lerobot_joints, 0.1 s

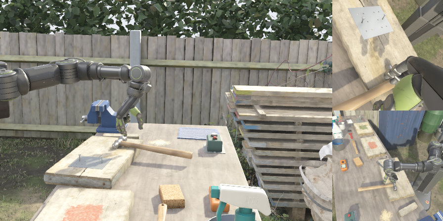R joints 98 -6 -88 71 -107 103 -35, 436 -420 113, 32 -21 -93, -79 48 -38, 48, tips 16 18 113, 26 82 114, 7 82 114, -12 46 64, -26 43 57. Torso joints 790. Camera -514 -1638 537, 66 72 -22, 74 -67 3
{"j1.pos": 98.0, "j2.pos": -6.3, "j3.pos": -87.9, "j4.pos": 71.5, "j5.pos": -106.7, "j6.pos": 103.2, "j7.pos": -34.6, "grip.pos": 57, "thumb_x.pos": 16.2, "thumb_y.pos": 18.0, "thumb_z.pos": 113.1, "index_x.pos": 25.8, "index_y.pos": 81.9, "index_z.pos": 113.7, "middle_x.pos": 7.1, "middle_y.pos": 82.1, "middle_z.pos": 114.4, "ring_x.pos": -12.1, "ring_y.pos": 46.1, "ring_z.pos": 63.5, "little_x.pos": -25.9, "little_y.pos": 43.4, "little_z.pos": 57.4, "t1.pos": 790.2}

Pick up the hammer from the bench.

{"j1.pos": 105.3, "j2.pos": 1.1, "j3.pos": -80.2, "j4.pos": 70.9, "j5.pos": -103.1, "j6.pos": 102.7, "j7.pos": -19.4, "grip.pos": 58, "thumb_x.pos": 16.5, "thumb_y.pos": 17.3, "thumb_z.pos": 113.9, "index_x.pos": 25.8, "index_y.pos": 82.1, "index_z.pos": 113.8, "middle_x.pos": 7.0, "middle_y.pos": 82.3, "middle_z.pos": 114.5, "ring_x.pos": -12.1, "ring_y.pos": 45.6, "ring_z.pos": 62.9, "little_x.pos": -25.7, "little_y.pos": 43.5, "little_z.pos": 57.3, "t1.pos": 789.6}
